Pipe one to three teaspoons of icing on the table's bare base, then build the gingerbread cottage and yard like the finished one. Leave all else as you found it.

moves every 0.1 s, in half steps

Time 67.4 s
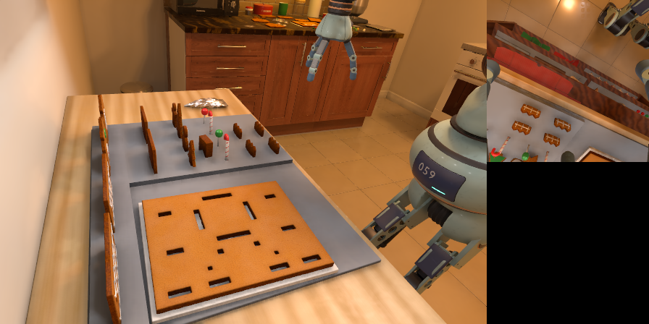C533 R564559465500600499537499407142t500418647i571541647m429541647e630448435

hold
B504498500
B513492500
B525484501
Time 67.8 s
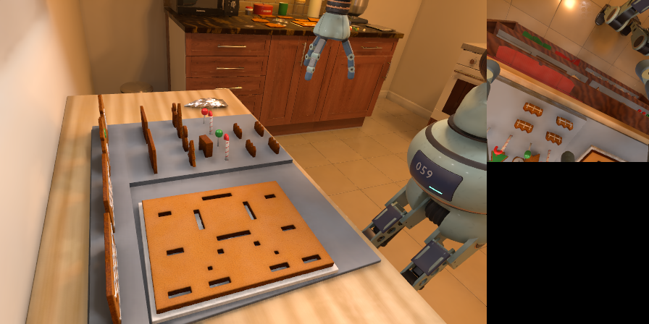C533 R560559465500600500537500407142t500418647i571541647m429541647e627448436

B537478501
B546473501
B549471501
B548471502
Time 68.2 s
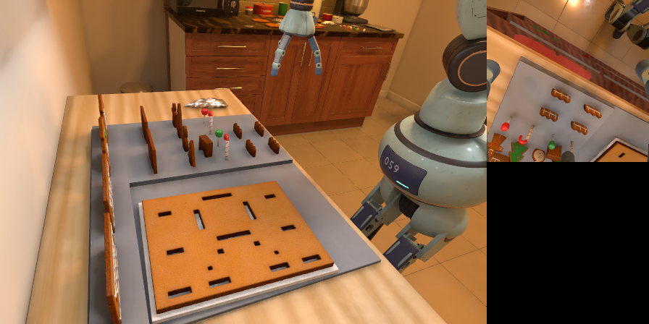C533 R536560469500600500537499407142t500418647i571541647m429541647e606448439

B545473502
B537477501
B527484500
B515492500
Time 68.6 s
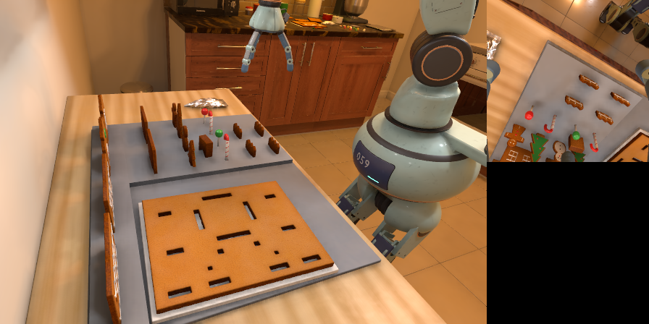C533 R518560472501600499537499407142t500418647i571541647m429541647e586448442

hold
hold
hold
hold
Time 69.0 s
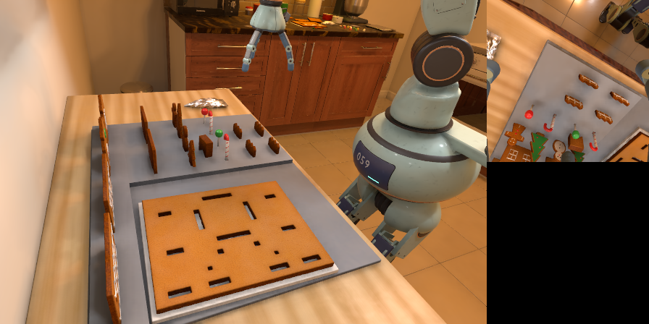C533 R519559471500600499537499407142t500418647i571541647m429541647e585448442

hold
hold
hold
R500498500
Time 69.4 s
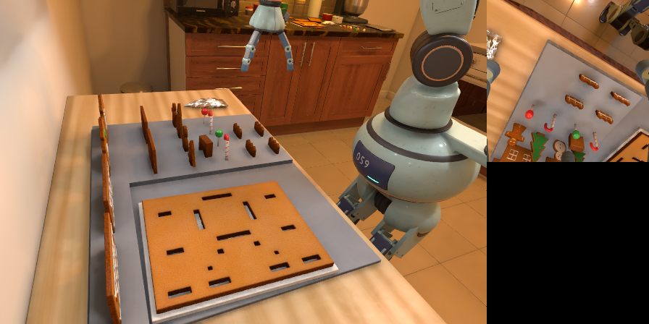C533 R519559471500600499537499407142t500418647i571541647m429541647e585448442

R497488499e500488500
R496470498e499468503
R494462499e496454505
R497468499500500500500e494456506
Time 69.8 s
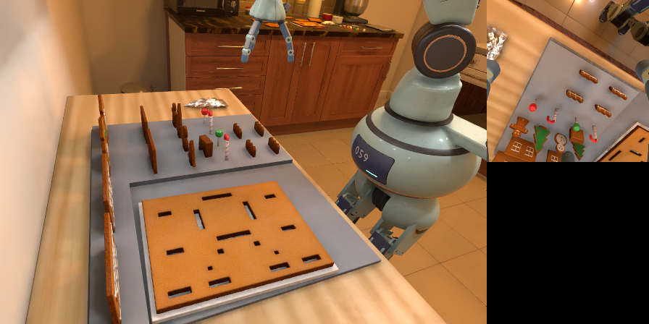C533 R518553471500600499538500407142t500418647i571541647m429541647e585443442

R503486501e496472505
R507498503
R507502503
hold
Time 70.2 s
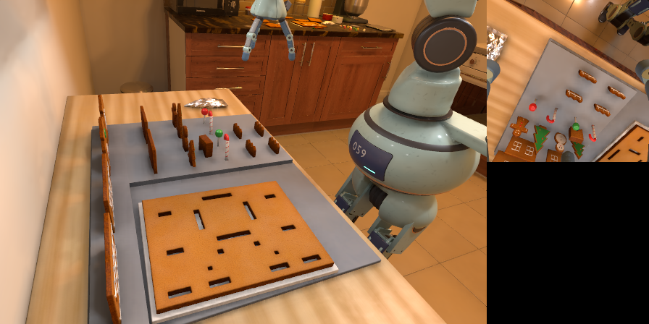C533 R519552472500600499537499407142t500418647i571541647m429541647e584439443

hold
hold
R485510510
R472522523500502500500
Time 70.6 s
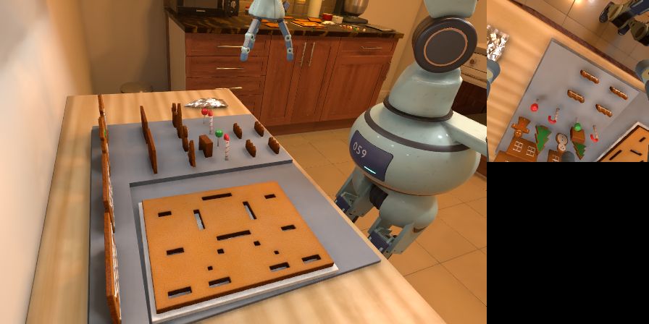C533 R517553473500600499537499407142t500418647i571541647m429541647e583440444

R457538536
R445552547500502500500
R438560551500504500500
R435564554501504502500
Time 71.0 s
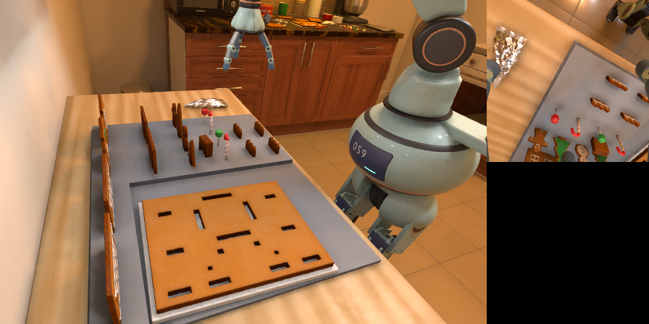C533 R505565483501600499535499406142t500418647i571541647m429541647e569448452

R435566554501504502500
R435566554501504502500
R435566554501504502500
R437566553
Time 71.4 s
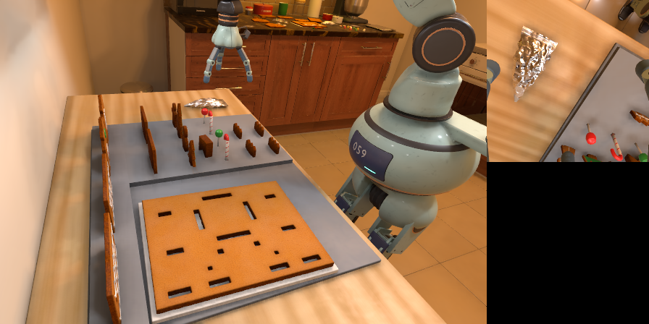C533 R491580495501600499533499406142t500418647i571541647m429541647e554463461

R442564546501502502500
R450560541502504503500
R466550528
R480538516
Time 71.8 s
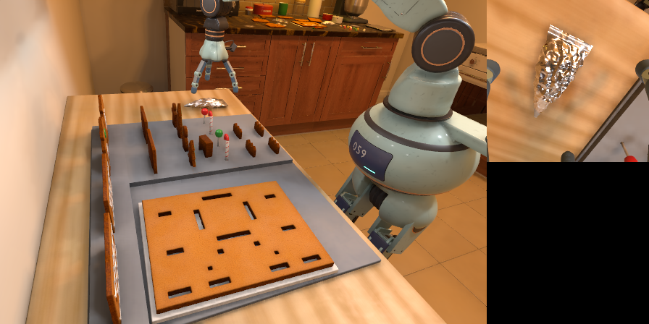C533 R481592502500600500531500405142t500418647i571541647m429541647e545478468

R491522508
hold
hold
hold
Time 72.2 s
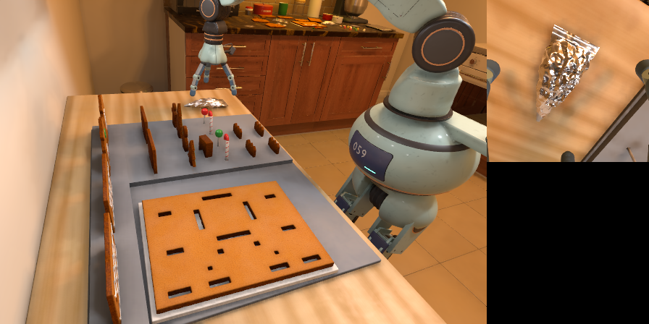C533 R481594503500600500531500405142t500418647i571541647m429541647e544480469

R501514502500492500500t500505500i495497500m505497500
R503530505500484500500t500512500i490494500m510494500
R503544505500486500500i490494500m510494500
R502552503500490500500t500510499i491495499m509495499
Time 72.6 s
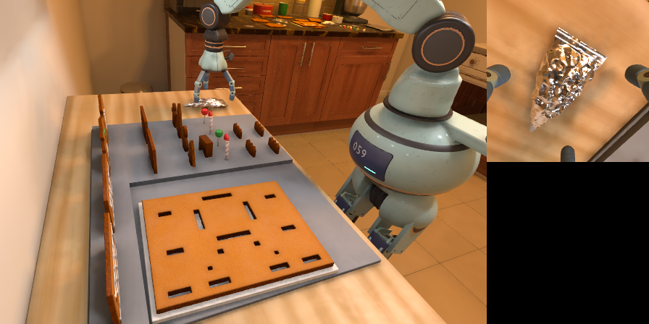C533 R481601504500600500539500408125t500429647i561535647m439535647e542484470

R503548501t500507500i491495500m509495500
R500538500t500506500i490495500m510495500
R499520498t500505500i490494500m510494500
Rt500506500i490494500m510494500
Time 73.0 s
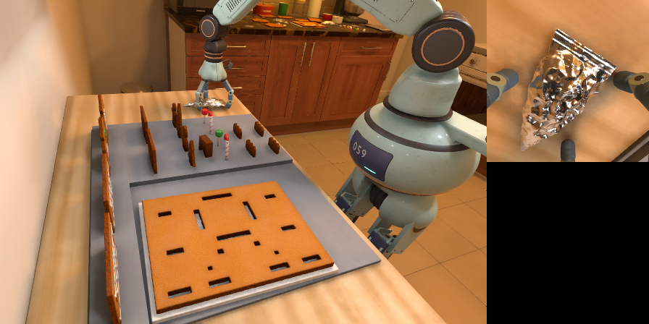C533 R482608504500600500541500409106t500436647i551530647m449530647e540489471

R500500500t500507500i490494500m510494500
Rt500508500i490494500m510494500
Rt500508500i490494500m510494500
Rt500509500i490494500m510494500
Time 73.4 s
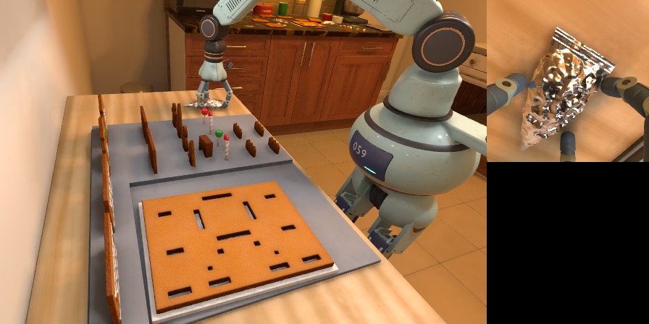C533 R482608504500600500541500409079t500446647i539522647m462522647e540489471

Rt500509500i490494500m511494500
Rt500510500i489494500m511494500
Rt500512500i495497500m505497500
Rt500512500i495497500m505497500
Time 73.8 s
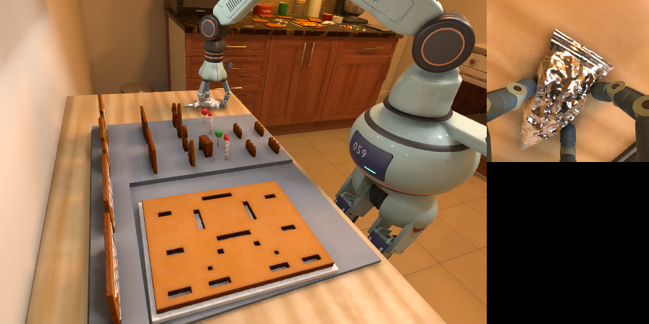C533 R482608504500600500541500409060t500455647i531518647m471517647e540489471

Rt500512500i495497500
Rt500502499i496498499m503498499
Rt500505498i491494497m508495497
Rt500507498i488492496m512493496
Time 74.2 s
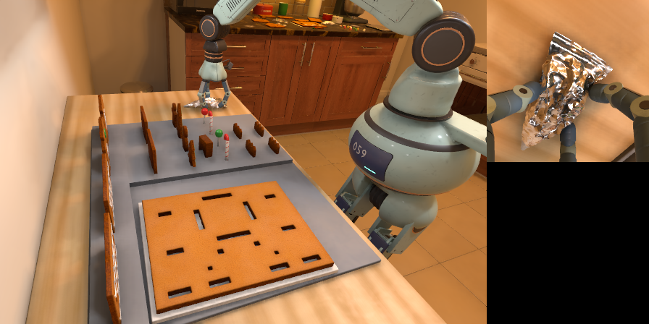C533 R482608504500600500541500409048t500463646i527516646m476514646e540489471

hold
hold
Rt500505499i494497498m505497499
Rt500505499
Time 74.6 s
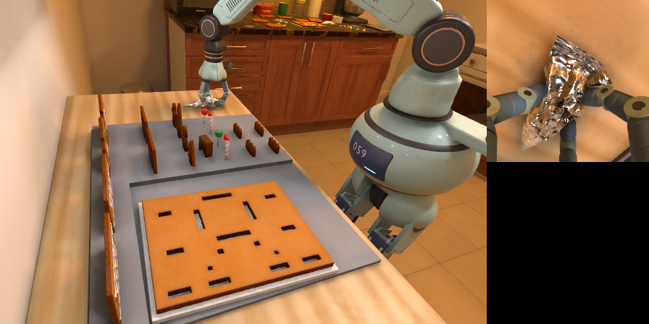C533 R482608504500600500541500409035t500467646i520511645m482510644e540489471

Rt500505499i495497499
Rt500505499m504498499
Ri495497499
Rm504497499
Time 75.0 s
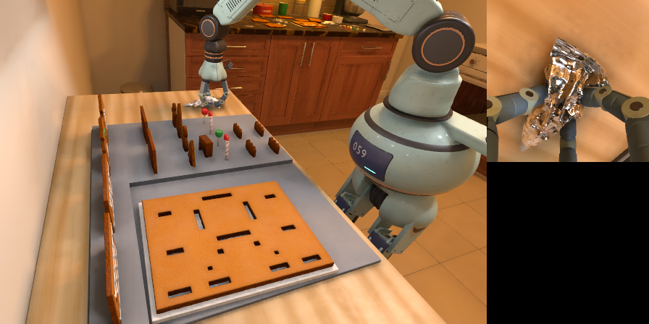C533 R482608504500600500541500409032t500469646i519510645m483510645e540489471

Rt500504499i495498498m504497499
Rt500504499
Rt500504499i495498498m505498498
Rt500504499
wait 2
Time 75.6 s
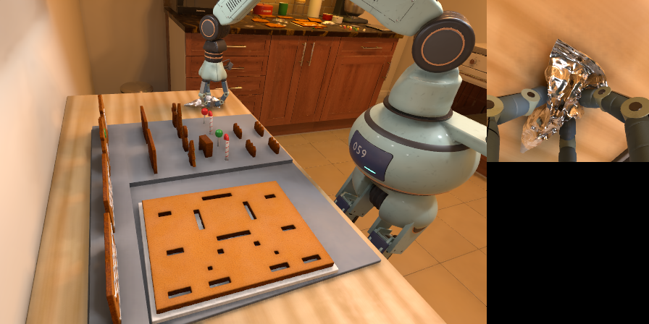C533 R482608504500600500541500409029t500471645i518510645m484509645e540489471

Ri495497499m504498499
R500492500
R501472497
R502450489502500499500t500504499m505498498
R505436472502500496500i495498498
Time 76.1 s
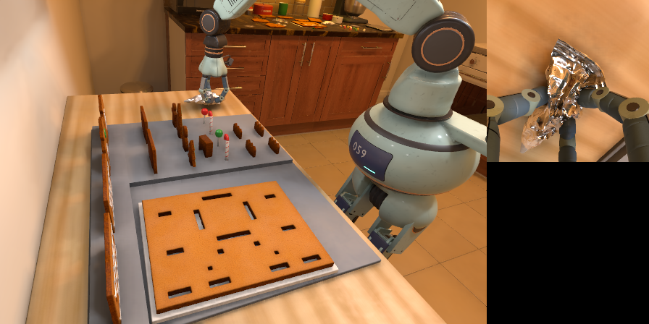C533 R482602503500600500541500409027t500472645i517509645m485508645e542484470

R510434450503500493500
R514442425505500489500t500504500m504498499
R517450404505500487500i495497498
R519458393506500484500m504498499
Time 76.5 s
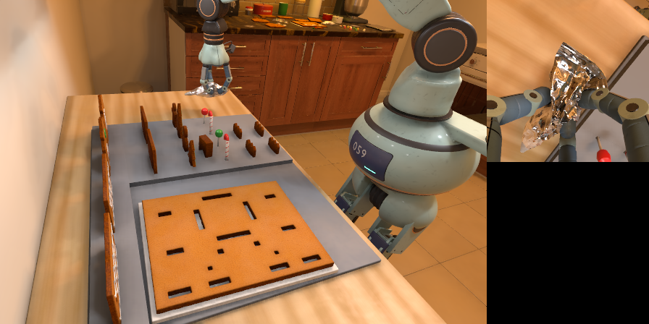C533 R485589487507600504541501409024t500474646i516510645m486507645e545473459

R523462391506500484500t500504499i495497498m504498499
R521464389506500484500t500505498i495497498m504498498
R521464389507500486500
R521464389507500486500i495497498m504498498
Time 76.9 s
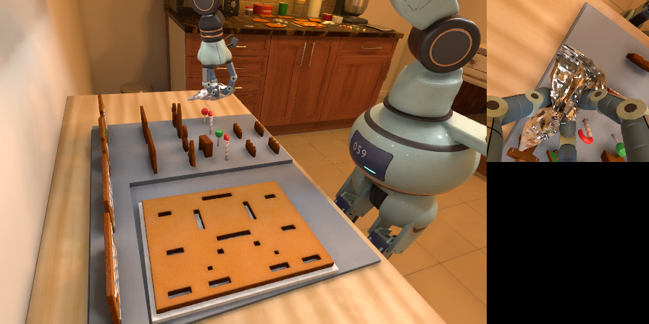C533 R490581463518598510541502409021t500475645i514509645m488507644e547466444

R522464386504500485500t500504499
R522468386504500485500
R522474386506500484500
R521480384506500484500i495497498m504498499
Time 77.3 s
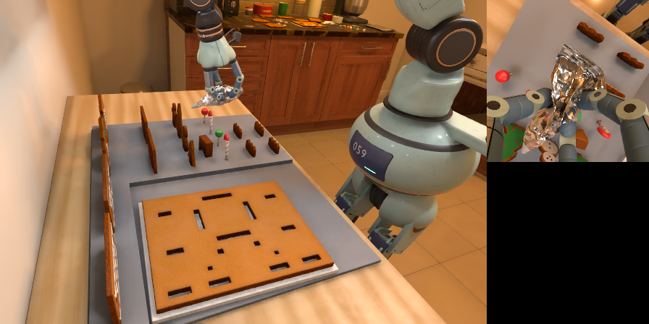C533 R496574439528595515541502409020t500476645i514509645m488507644e549464431

R520484383504502485500
R521490382504502485500
R523496383504500485500m505498498
R521504384504500485500t500504499i495497498
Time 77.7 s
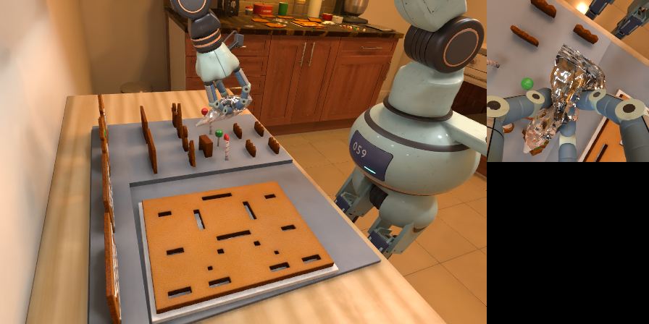C533 R501572413539590519541502409020t500476645i514508645m488507645e548467418

R521506382504500485500
R521508384504500485500
R523510383504502485500m505497498
R524510385505502487500i495497498
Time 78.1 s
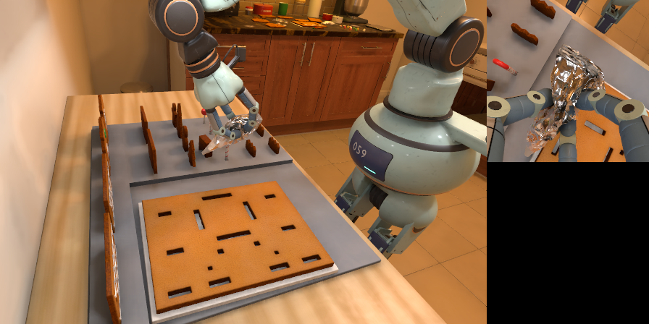C533 R506573387548584523541501409019t500477645i513508645m489506645e545477404

R522510386504500488500t500504499
R519512393504500488500
R516518412504502488500i495497498
R512524439502502489500t500504499m505498498
